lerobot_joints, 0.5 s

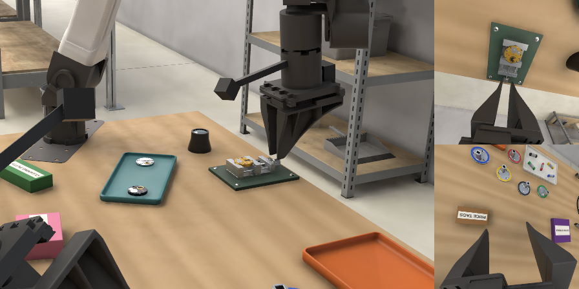R joints -30 -32 143 42 63 92, 313 -312 113, 58 18 -79, 76 -47 44, 75. L joints 5 20 101 55 94 43, 395 252 33, 9 6 -99, -61 79 -1, 17. Camera 450 -722 397, -13 93 -35, 99 16 4
{"right_j1.pos": -30.0, "right_j2.pos": -32.3, "right_j3.pos": 143.4, "right_j4.pos": 41.6, "right_j5.pos": 63.3, "right_j6.pos": 91.9, "right_grip.pos": 100, "left_j1.pos": 5.1, "left_j2.pos": 19.5, "left_j3.pos": 101.1, "left_j4.pos": 54.5, "left_j5.pos": 93.8, "left_j6.pos": 42.6, "left_grip.pos": 22}

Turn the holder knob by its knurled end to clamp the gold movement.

{"right_j1.pos": -30.0, "right_j2.pos": -32.3, "right_j3.pos": 143.4, "right_j4.pos": 41.6, "right_j5.pos": 63.3, "right_j6.pos": 91.9, "right_grip.pos": 100, "left_j1.pos": 12.1, "left_j2.pos": 35.7, "left_j3.pos": 79.9, "left_j4.pos": 75.7, "left_j5.pos": 107.8, "left_j6.pos": 50.4, "left_grip.pos": 28}
